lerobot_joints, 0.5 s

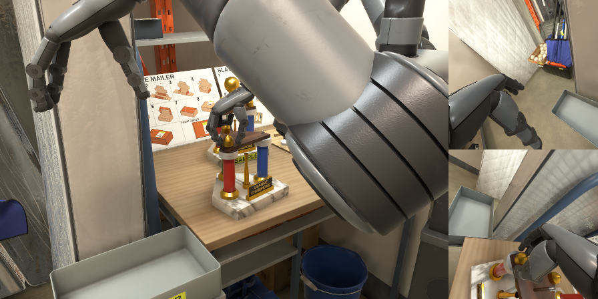R joints 143 53 -130 142 55 -28 99, 411 40 197, 1 -1 -100, 79 62 0, 31, tips 17 23 123, 26 71 125, 6 71 124, -13 41 65. L joints 100 146 -60 123 -83 101 -132, 292 440 408, 0 -1 -100, -64 -77 1, 96, tips 17 13 122, 29 -106 123, 6 -107 125, -18 -107 121. Torso joints 602. Base. Camera -139 667 509, 62 -69 -38, -75 -66 -3
{"right_j1.pos": 142.8, "right_j2.pos": 53.3, "right_j3.pos": -129.7, "right_j4.pos": 142.5, "right_j5.pos": 54.5, "right_j6.pos": -28.3, "right_j7.pos": 98.6, "right_grip.pos": 33, "right_thumb_x.pos": 16.5, "right_thumb_y.pos": 22.6, "right_thumb_z.pos": 123.5, "right_index_x.pos": 25.7, "right_index_y.pos": 70.5, "right_index_z.pos": 124.9, "right_middle_x.pos": 5.6, "right_middle_y.pos": 70.6, "right_middle_z.pos": 124.4, "right_ring_x.pos": -13.2, "right_ring_y.pos": 40.9, "right_ring_z.pos": 65.2, "left_j1.pos": 99.9, "left_j2.pos": 146.3, "left_j3.pos": -60.0, "left_j4.pos": 123.2, "left_j5.pos": -83.5, "left_j6.pos": 100.7, "left_j7.pos": -132.3, "left_grip.pos": 100, "left_thumb_x.pos": 16.9, "left_thumb_y.pos": 12.7, "left_thumb_z.pos": 122.0, "left_index_x.pos": 29.1, "left_index_y.pos": -106.0, "left_index_z.pos": 123.5, "left_middle_x.pos": 5.6, "left_middle_y.pos": -106.9, "left_middle_z.pos": 124.6, "left_ring_x.pos": -18.0, "left_ring_y.pos": -107.0, "left_ring_z.pos": 121.0, "t1.pos": 601.7, "forward.pos": 0.0, "left.pos": 0.0, "turn_left.pos": 0.0}

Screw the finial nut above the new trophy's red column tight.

{"right_j1.pos": 147.4, "right_j2.pos": 45.5, "right_j3.pos": -146.8, "right_j4.pos": 127.1, "right_j5.pos": 37.2, "right_j6.pos": 22.1, "right_j7.pos": 72.4, "right_grip.pos": 33, "right_thumb_x.pos": 16.5, "right_thumb_y.pos": 22.3, "right_thumb_z.pos": 123.5, "right_index_x.pos": 25.2, "right_index_y.pos": 70.6, "right_index_z.pos": 124.9, "right_middle_x.pos": 5.6, "right_middle_y.pos": 70.4, "right_middle_z.pos": 124.4, "right_ring_x.pos": -13.2, "right_ring_y.pos": 40.3, "right_ring_z.pos": 66.6, "left_j1.pos": 99.7, "left_j2.pos": 145.8, "left_j3.pos": -59.7, "left_j4.pos": 123.2, "left_j5.pos": -83.5, "left_j6.pos": 100.9, "left_j7.pos": -131.9, "left_grip.pos": 100, "left_thumb_x.pos": 16.8, "left_thumb_y.pos": 12.6, "left_thumb_z.pos": 122.0, "left_index_x.pos": 29.1, "left_index_y.pos": -106.0, "left_index_z.pos": 123.5, "left_middle_x.pos": 5.6, "left_middle_y.pos": -106.9, "left_middle_z.pos": 124.6, "left_ring_x.pos": -18.0, "left_ring_y.pos": -107.0, "left_ring_z.pos": 121.0, "t1.pos": 601.6, "forward.pos": -0.1, "left.pos": 0.0, "turn_left.pos": 0.0}
